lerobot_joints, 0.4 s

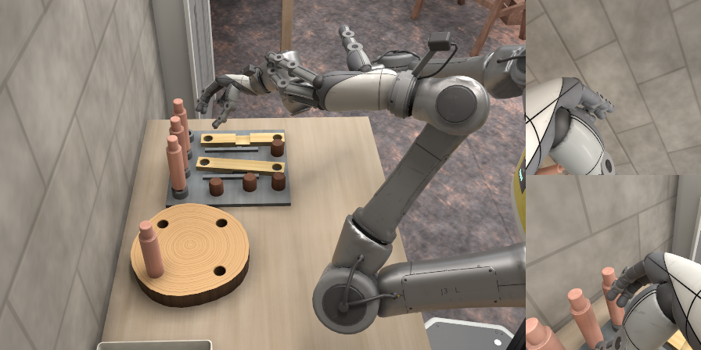R joints 44 46 -40 98 19 -70 115, 804 -272 205, 52 44 -73, 64 -77 0, 53, tips 13 16 134, 26 86 135, 7 86 135, -11 44 71. L joints 65 16 -18 142 10 -110 142, 551 51 605, 57 -82 11, -81 -53 24, 104, tips 9 10 133, 25 -112 135, 6 -113 135, -11 -113 131. Torso joints 704. Camera 514 772 1024, 11 -72 -69, -99 -15 0
{"right_j1.pos": 44.4, "right_j2.pos": 46.0, "right_j3.pos": -39.6, "right_j4.pos": 98.3, "right_j5.pos": 19.1, "right_j6.pos": -70.4, "right_j7.pos": 115.4, "right_grip.pos": 52, "right_thumb_x.pos": 12.9, "right_thumb_y.pos": 16.1, "right_thumb_z.pos": 134.1, "right_index_x.pos": 25.5, "right_index_y.pos": 85.6, "right_index_z.pos": 135.4, "right_middle_x.pos": 6.8, "right_middle_y.pos": 85.9, "right_middle_z.pos": 135.3, "right_ring_x.pos": -10.6, "right_ring_y.pos": 43.7, "right_ring_z.pos": 71.1, "left_j1.pos": 65.0, "left_j2.pos": 16.3, "left_j3.pos": -18.1, "left_j4.pos": 142.3, "left_j5.pos": 10.3, "left_j6.pos": -110.3, "left_j7.pos": 141.6, "left_grip.pos": 100, "left_thumb_x.pos": 8.8, "left_thumb_y.pos": 9.9, "left_thumb_z.pos": 133.1, "left_index_x.pos": 24.9, "left_index_y.pos": -112.5, "left_index_z.pos": 134.8, "left_middle_x.pos": 6.5, "left_middle_y.pos": -112.5, "left_middle_z.pos": 135.3, "left_ring_x.pos": -11.4, "left_ring_y.pos": -113.2, "left_ring_z.pos": 131.3, "t1.pos": 703.6}

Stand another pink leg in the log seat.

{"right_j1.pos": 45.2, "right_j2.pos": 45.5, "right_j3.pos": -39.2, "right_j4.pos": 83.6, "right_j5.pos": 18.9, "right_j6.pos": -60.7, "right_j7.pos": 113.6, "right_grip.pos": 52, "right_thumb_x.pos": 13.4, "right_thumb_y.pos": 15.5, "right_thumb_z.pos": 134.4, "right_index_x.pos": 25.2, "right_index_y.pos": 84.9, "right_index_z.pos": 135.8, "right_middle_x.pos": 7.0, "right_middle_y.pos": 86.4, "right_middle_z.pos": 135.3, "right_ring_x.pos": -10.6, "right_ring_y.pos": 43.7, "right_ring_z.pos": 71.2, "left_j1.pos": 64.9, "left_j2.pos": 16.3, "left_j3.pos": -18.1, "left_j4.pos": 142.4, "left_j5.pos": 10.2, "left_j6.pos": -110.2, "left_j7.pos": 141.6, "left_grip.pos": 100, "left_thumb_x.pos": 8.8, "left_thumb_y.pos": 9.9, "left_thumb_z.pos": 133.1, "left_index_x.pos": 24.9, "left_index_y.pos": -112.5, "left_index_z.pos": 134.8, "left_middle_x.pos": 6.5, "left_middle_y.pos": -112.5, "left_middle_z.pos": 135.3, "left_ring_x.pos": -11.4, "left_ring_y.pos": -113.2, "left_ring_z.pos": 131.3, "t1.pos": 704.3}
